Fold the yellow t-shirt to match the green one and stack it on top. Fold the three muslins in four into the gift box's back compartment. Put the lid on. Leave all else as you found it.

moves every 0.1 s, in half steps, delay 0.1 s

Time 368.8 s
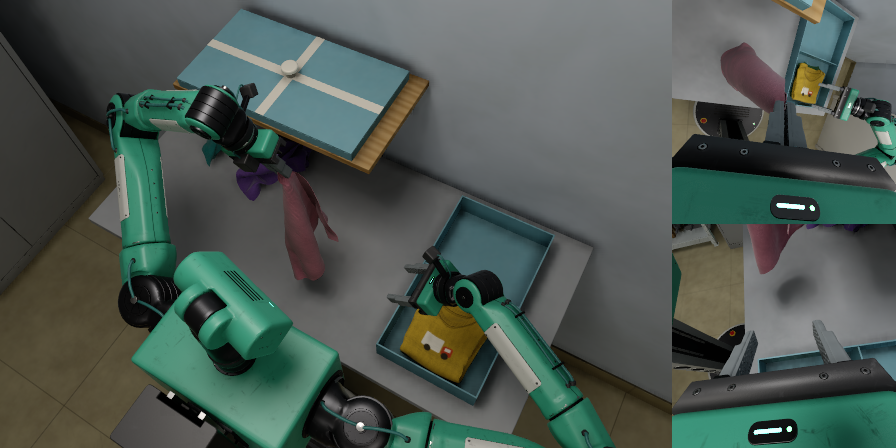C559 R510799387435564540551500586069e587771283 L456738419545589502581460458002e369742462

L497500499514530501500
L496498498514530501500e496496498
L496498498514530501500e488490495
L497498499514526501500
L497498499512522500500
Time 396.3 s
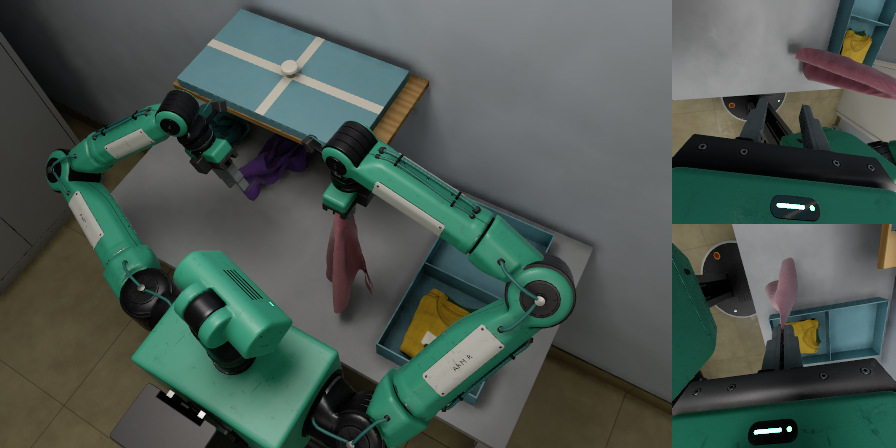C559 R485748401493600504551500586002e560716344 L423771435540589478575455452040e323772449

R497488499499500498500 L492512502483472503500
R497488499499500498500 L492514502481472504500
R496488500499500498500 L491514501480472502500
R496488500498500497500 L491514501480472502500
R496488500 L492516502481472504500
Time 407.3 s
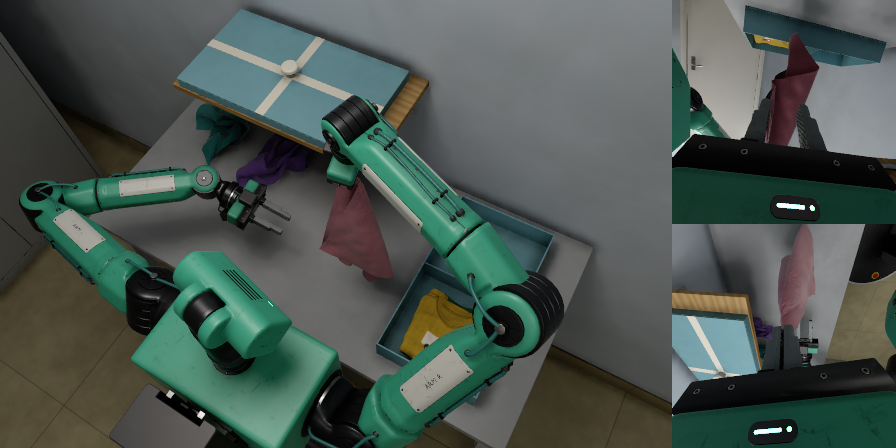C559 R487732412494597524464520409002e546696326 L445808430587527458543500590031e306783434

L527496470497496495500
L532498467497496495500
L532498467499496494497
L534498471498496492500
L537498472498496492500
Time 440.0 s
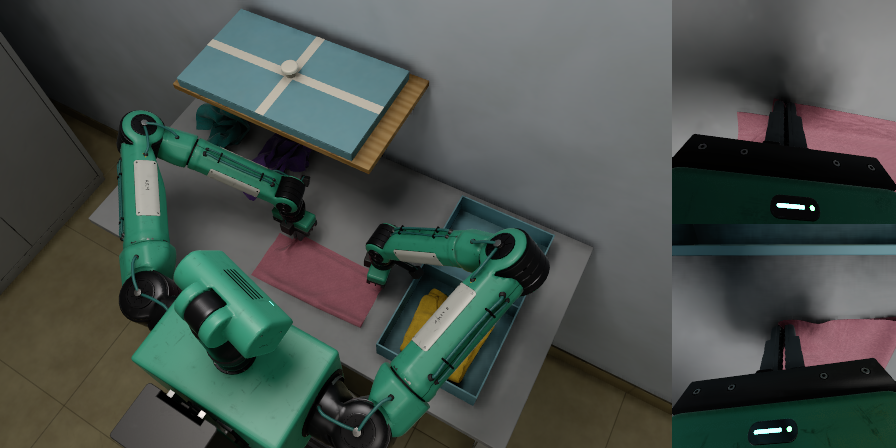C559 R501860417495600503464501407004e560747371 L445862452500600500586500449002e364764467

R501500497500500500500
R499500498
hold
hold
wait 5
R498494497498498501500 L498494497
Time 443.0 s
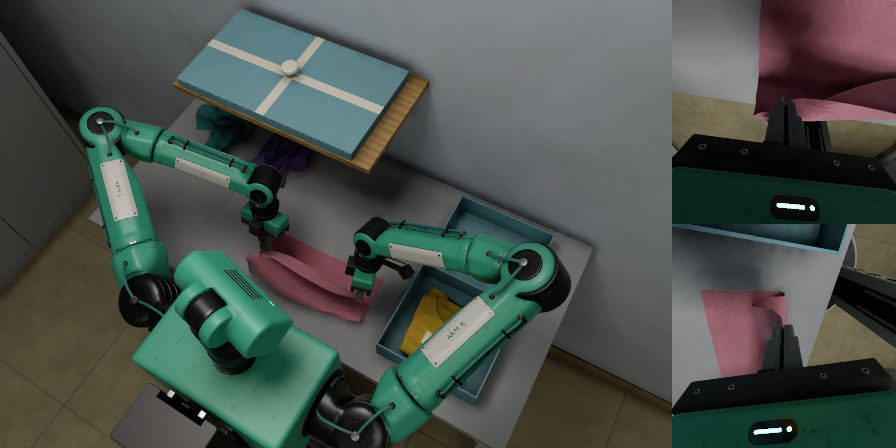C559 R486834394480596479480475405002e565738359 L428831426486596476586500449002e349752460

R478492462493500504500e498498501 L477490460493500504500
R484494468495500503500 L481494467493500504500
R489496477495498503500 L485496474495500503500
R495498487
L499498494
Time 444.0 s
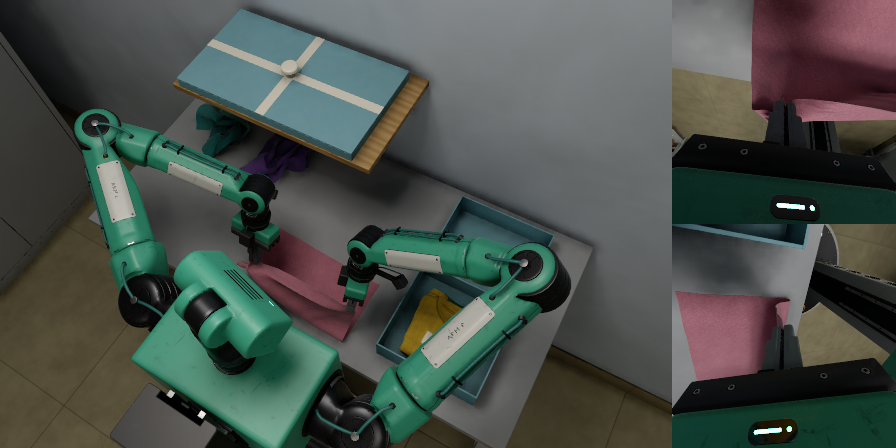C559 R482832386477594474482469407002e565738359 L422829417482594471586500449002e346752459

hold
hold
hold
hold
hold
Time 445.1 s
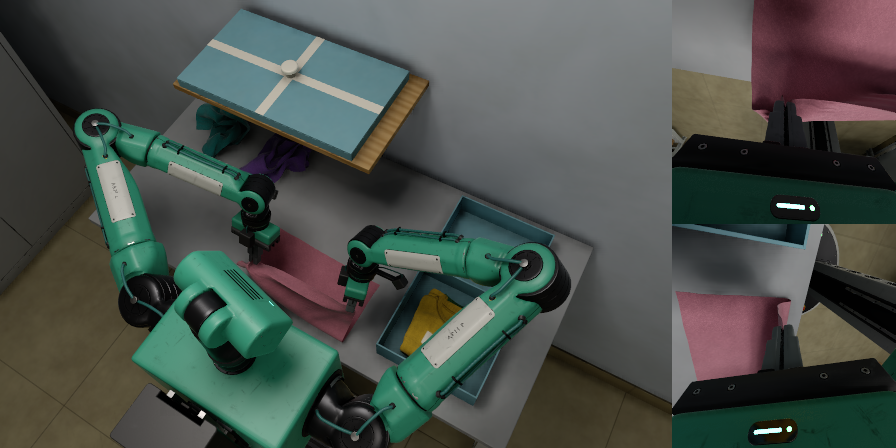C559 R482832386477594474482469407002e565738359 L422829417482594471586500449002e346752459

R505500509 L508500514
R508502514502502499500 L513500522502500499500e511496503
R510504517 L517502529e514496504
R512506521502500499500 L518504531502500499500e516500504
R513506522504500500500 L519508533502500499500
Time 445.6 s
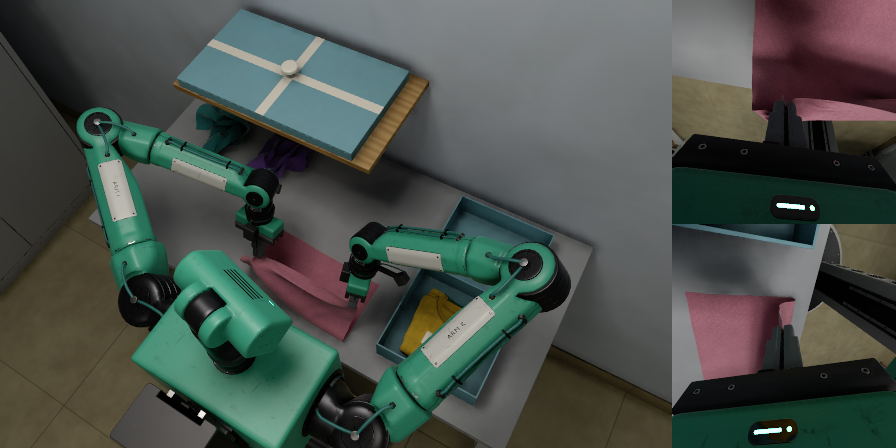C559 R483833389477594475481470407002e566739359 L425829423483594472586500449002e348752460

R512508521 L519508533503500498500
R511510519502500499500 L517508529
R511512519503500498500 L516510528503500498500
R511512519 L516512528
R511514519503500498500 L516516528503500498500e517502506
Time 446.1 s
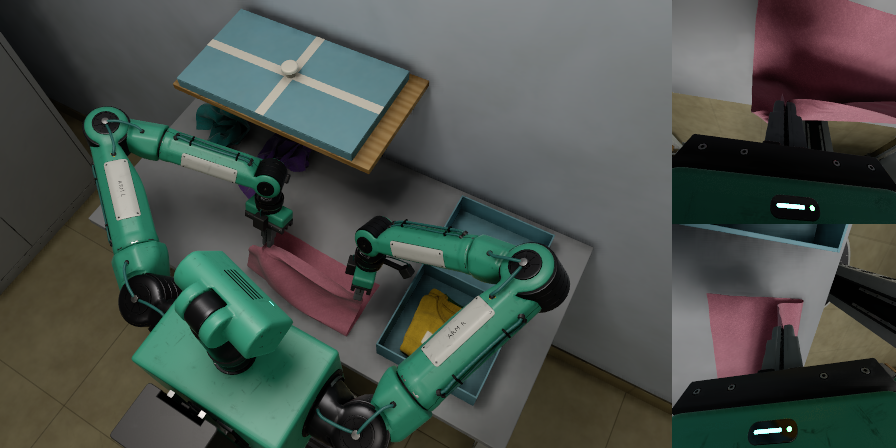C559 R486836395478595477481473406002e566741360 L430832432484595473586500449002e351753461

R513516518505500497500 L515520526505500497500
R512520516507500496500 L515522526507500496500
R510524517507500496500e494502510 L514526524507500496500
R510526517505500497500 L514530524507500496500
R510526517505500497500 L511532523505500497500
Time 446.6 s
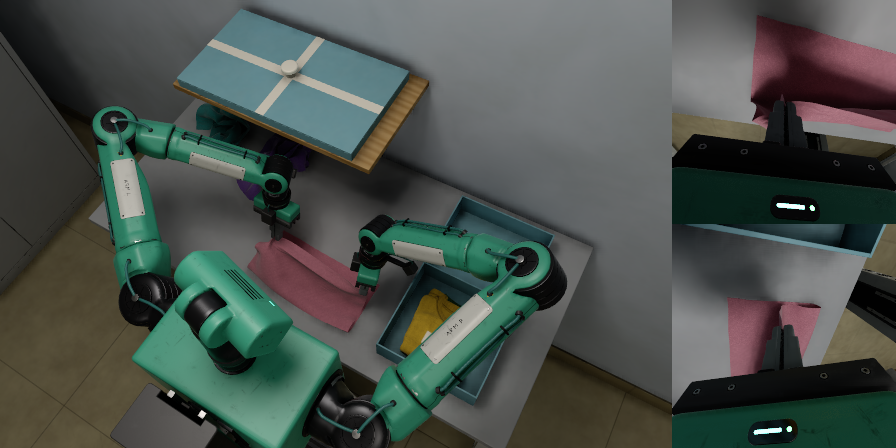C559 R490841401480596481480477405002e565743362 L434838439487596477586500449002e354755463

R510528513507500496500 L512532521505500497500
R509528511507502496500 L511532519507500496500
R506526510507504496500 L510532517507500496500e513512506
R506526510507504496500 L509532516507500496500e515508505
R505528509507504496500 L508534514509500495500
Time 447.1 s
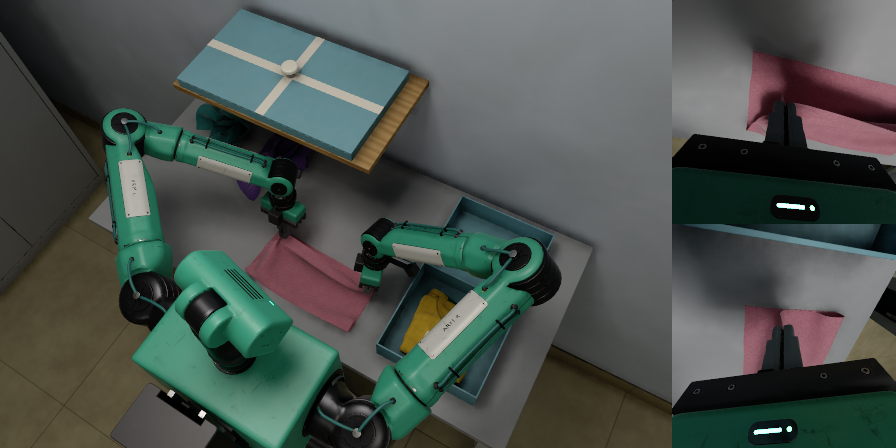C559 R492849405483598487478483404002e564745365 L437848445490598482586500449002e357759464

R507530508506506494500 L508534514509500495500
R506528506506506494500 L507534512509500495500
R503526505507504496500 L506532510507500496500
R502522503505504497500 L504524507505500497500
R503516501503504498500 L502518503506500499500
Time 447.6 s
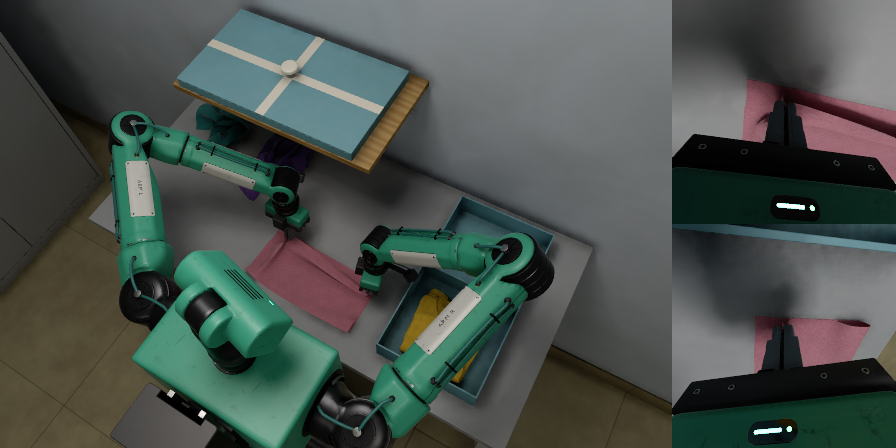C559 R493857408487599493473490404002e561748369 L440857449494599489586499448002e359763465

R502508499 L501510502
hold
hold
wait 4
L500498500
hold
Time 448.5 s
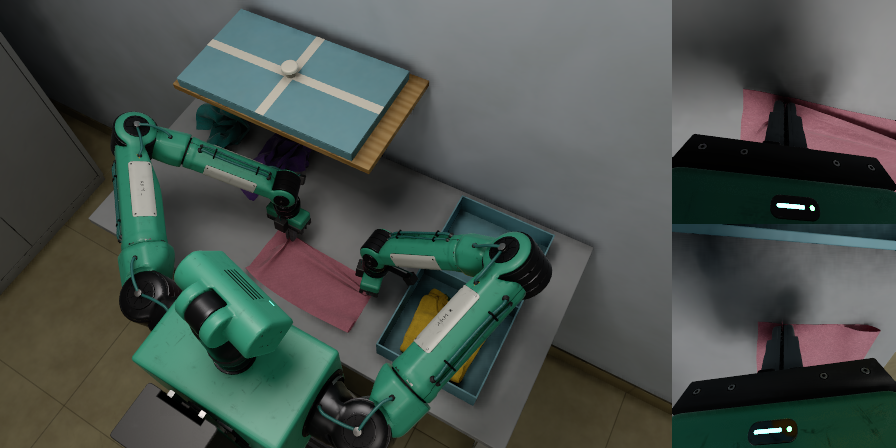C559 R494859408488599495471491405002e561749370 L440860450495599491586500448002e360764466

L499498498500500500500
hold
R501498497501500497514 L499498498500500500514
R499496498 L501498497
R499496498499498498500 L501498495
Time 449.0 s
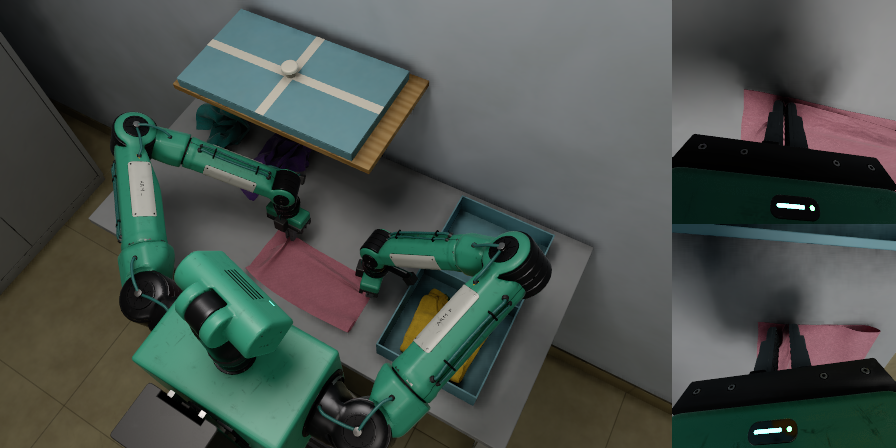C559 R494859408489599495471492405016e561748370 L440860450495599491586500449014e359764466

R499496498
R500496500500500500520e495492503 L501498497500500500520
R503494505e497494502 L494498501
R506492510500500500521e502502499 L487498505500498500520
R508492514 L483500507
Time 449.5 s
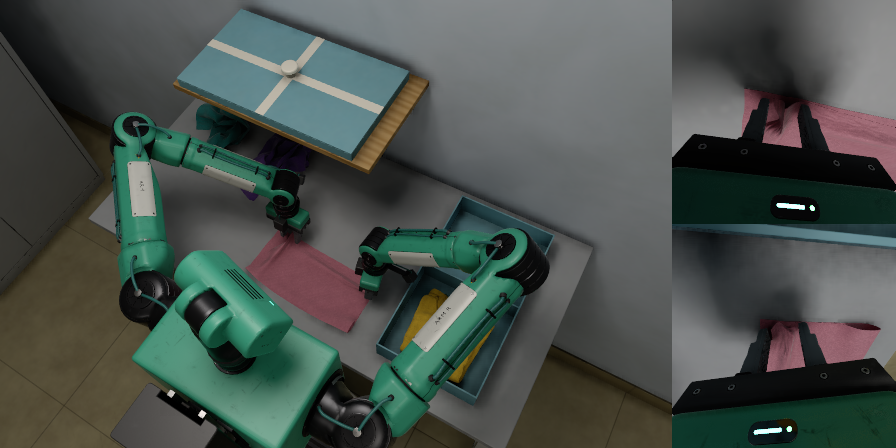C559 R494858409489599494472491404046e560747370 L439860451495599491586500449046e359764466

R506490515502500499508 L483498510500500500508
R505486513 L486492508502500499500
R503480510503500498500 L490486503503500498500e491488496
R502470503507500496500 L496472500505500497500
R501460497509500495496 L499456498509500495496
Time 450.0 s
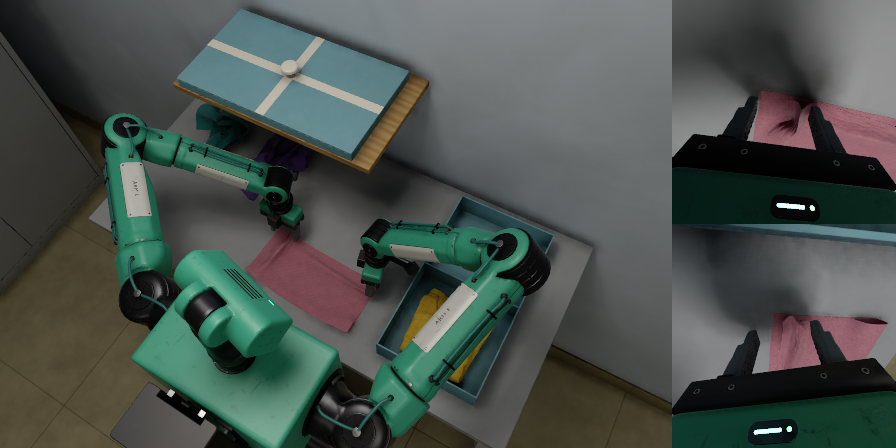C559 R495854413490599496472493404064e560745370 L436858453496600492586500449064e354763464

R501456497510500494500 L504446495510500494500
R501458497510500494500 L507448492511500496500
R501472497 L506466494
hold
L502498499500500500500
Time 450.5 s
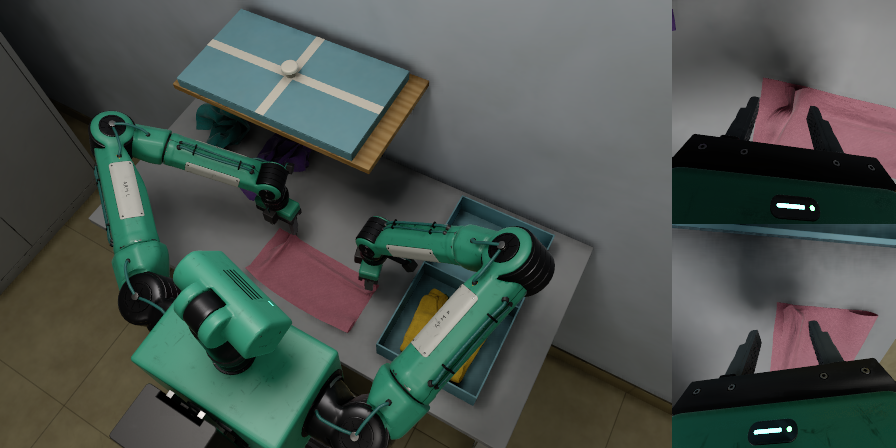C559 R495845413495600503471502404060e559737366 L436847452500600500586500449060e350758462

hold
hold
hold
hold
R497498490502494499500
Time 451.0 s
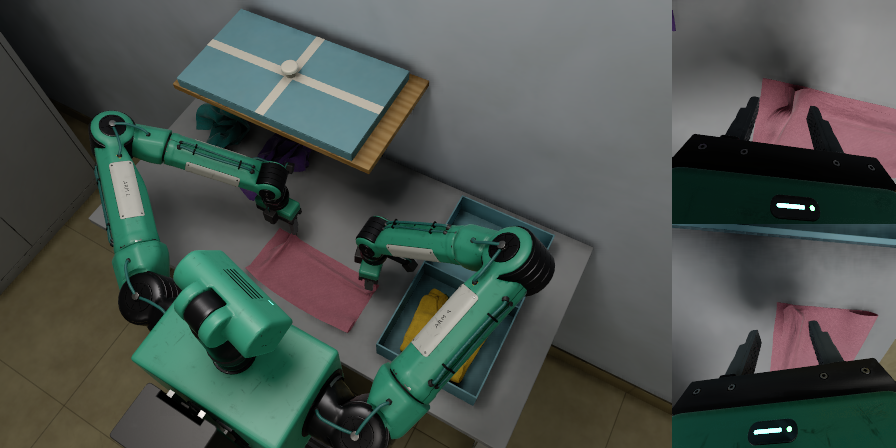C559 R495845413495600503471501404060e559737366 L437847452500600500586500449060e350758462

R491498484502488499500 L502498496
R484498477501480497500 L504498495500502500500
R479498473501474497497 L506498494500502500497
R474500471501472497500 L509498492
R470500473501470497500e481494516 L510498489498500501500
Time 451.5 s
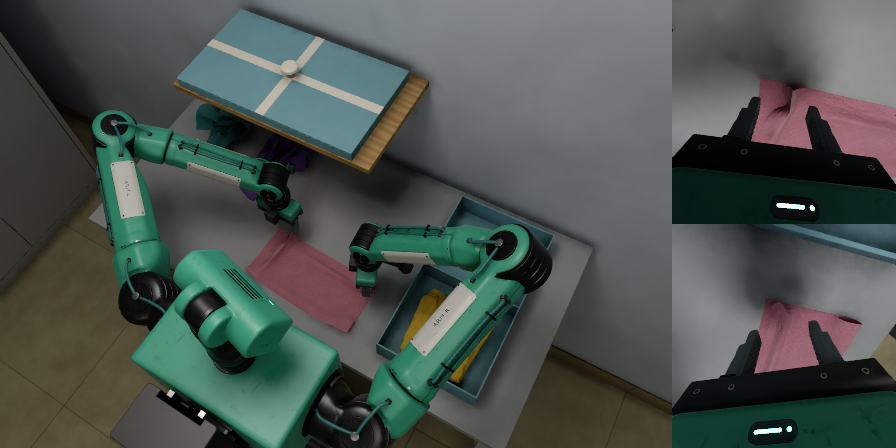C559 R491845408496600503488503401056e558736367 L437847452500600500586500448057e351758462

R468500477501468497500 L512498488
R467500480501468497500 L515500486e525496506
R466500481501470497500 L517500485e525496506
R464500482501470497496 L519498484498502501496e525494506
R462500487501470497500 L519498482
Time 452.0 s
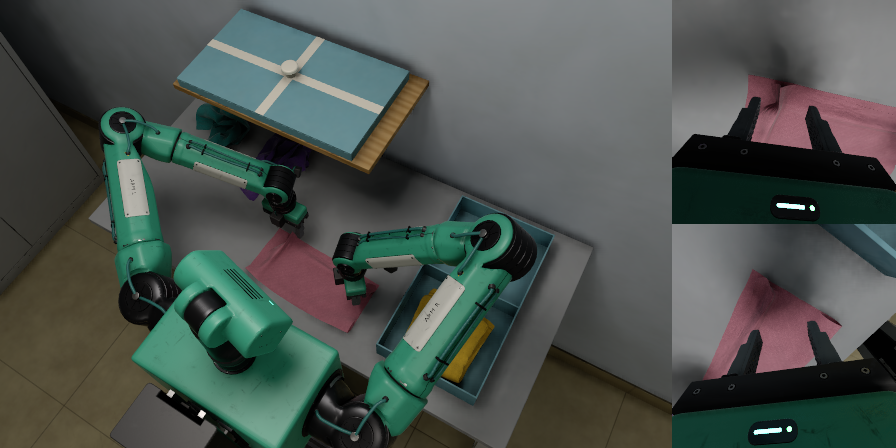C559 R482846403498600503517503401053e552735372 L441848449499600498586500448057e356757464

R461500488501468497500 L520498483500500500497
R462502490501468497500 L521500481500500500500
R461502493501470497497 L521500481
R462502494501470497500 L524498481498502501500
R460502495501468497500e462502527 L524498481498502501497
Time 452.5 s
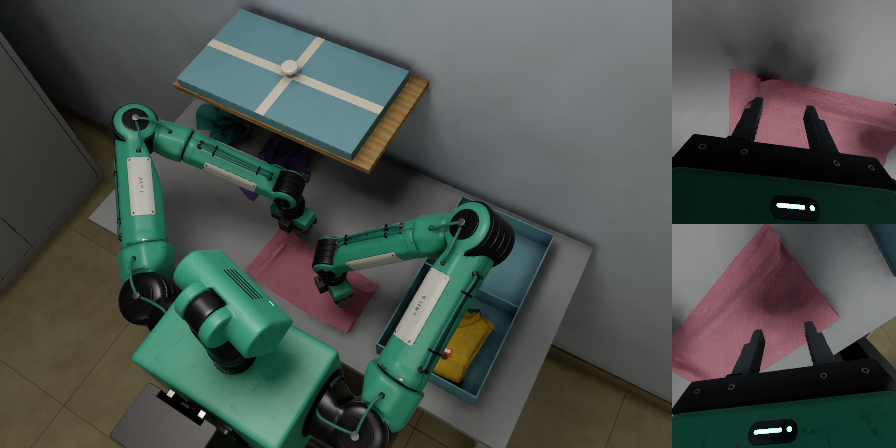C559 R472846401500600503545502411050e544736379 L447848444499600498585500448051e363757465

R453502502502468496500 L528502477
R443504510502470496497 L534504471498502501500
R433510516501470497500 L543508466
R429512518502470499500 L546510464498502501497e566504506
R434516518502470499500 L543516466498502501500e560502504
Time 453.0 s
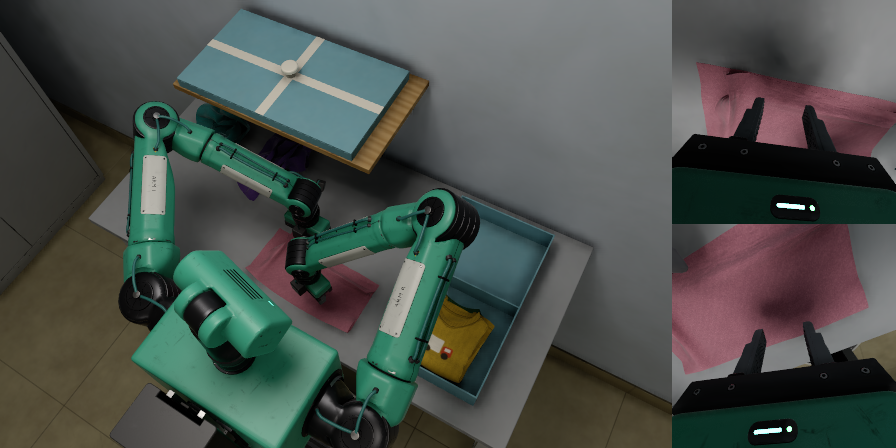C559 R457848404503600504569501428047e530738388 L456849437498600496584500446045e375757467

R445520516502470499497 L533518469498502501500
R467526510502474499500 L519526477
R487532505502482499500e479520515 L508530486
R497536502502492499500e486522513 L501534490498500501500
R500532500e502536511 L498532492
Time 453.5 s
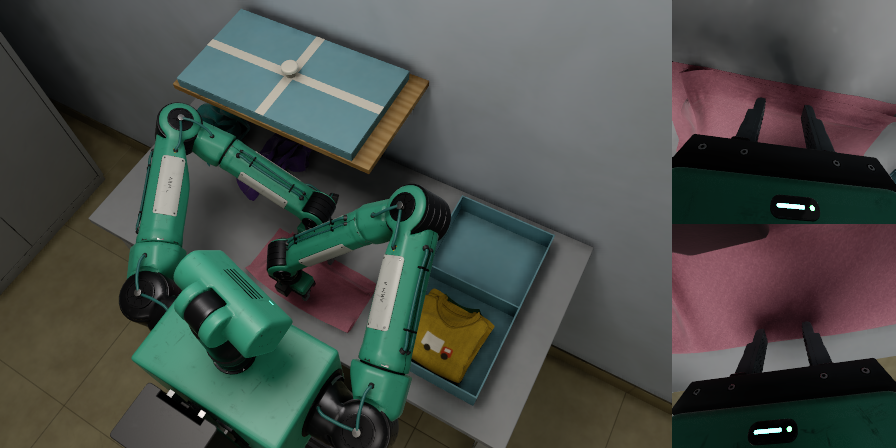C559 R447856408503600506583500445044e518744395 L462856432497600494584500445045e387760468

R502520499e513532506 L500520496
hold
R501498497 L501498497
hold
hold
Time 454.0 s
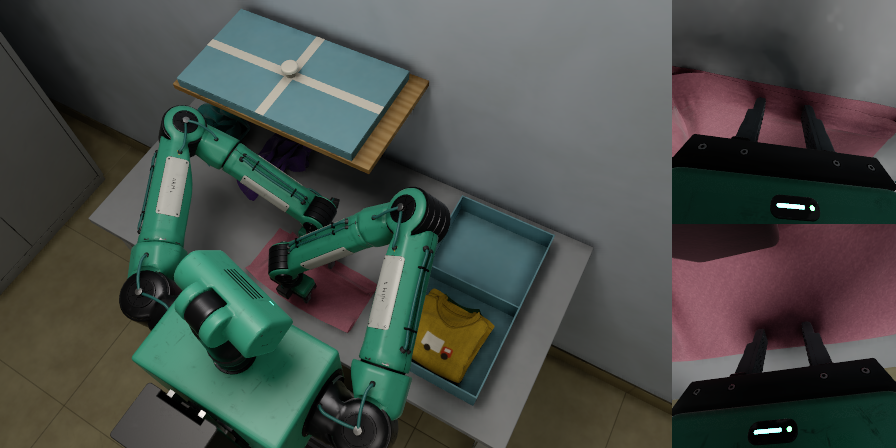C559 R447859408503600506583501445044e518749397 L462860431496600494584500445045e388763468

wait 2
R501502497 L499502498
R501504497 L499504498
R501504497 L501504497502500499497
R502502499 L501504497
R502504499 L500504496
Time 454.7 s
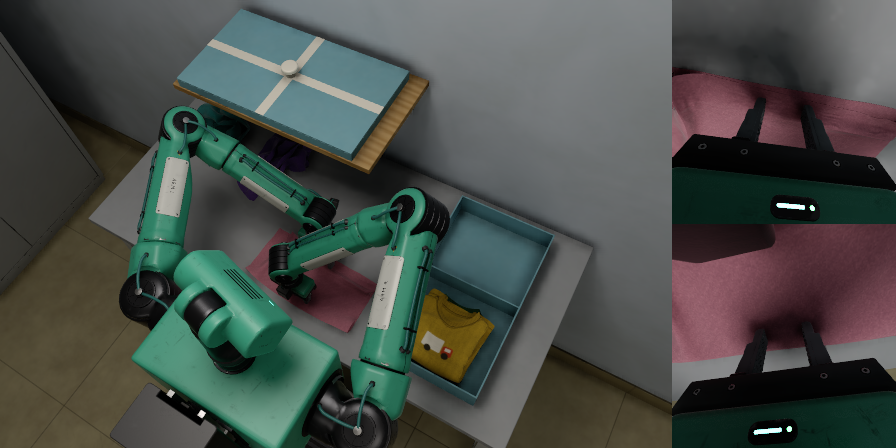C559 R447860408503600506583500445044e518750397 L462861431497600494584500445042e388764468

L501504497
R499504498 L501504497
R499504498 L499506498
R501504497 L499504498498500501503
R501504497 L501504497499500503503
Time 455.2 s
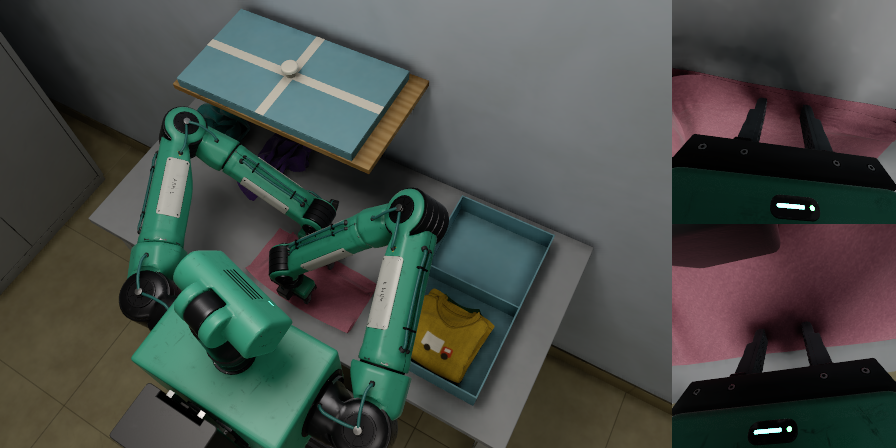C559 R447862408503600506583501445044e518751398 L462862431497600494584499445042e388764468

hold
R501504497500500500490 L499504498500500500490
R501504497500500500490 L499504498500500500490
L499504498501500502490
hold
